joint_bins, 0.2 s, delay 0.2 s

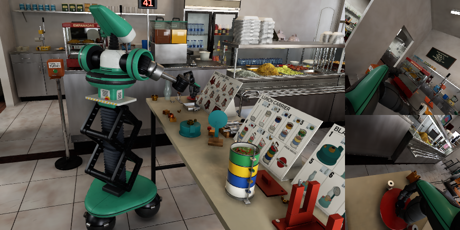R joints 57 37 -51 69 38 -60 35, 661 -283 36, 0 0 -100, 99 -15 0, 19, tips 15 29 124, 24 62 126, 6 64 125, -10 40 59, -21 39 54. L joints 52 -6 -1 138 115 90 -113, 404 379 531, 90 40 -17, 36 -91 -21, 96, tips 15 12 123, 21 -106 124, 4 -106 125, -13 -107 122, -28 -104 102. Torso joints 292. Base. Camera -1269 -1145 646, 82 45 -35, 49 -87 2

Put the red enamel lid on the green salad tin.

133 138 135 145 140 115 117 10 129 130 127 128 126 127 128 127 127 128 128 127 128 129 127 128 128 128 128 128 128 128 255 128 128 128 128 128 128 128 128 128 128 128 128 128 128 128 128 128 128 128
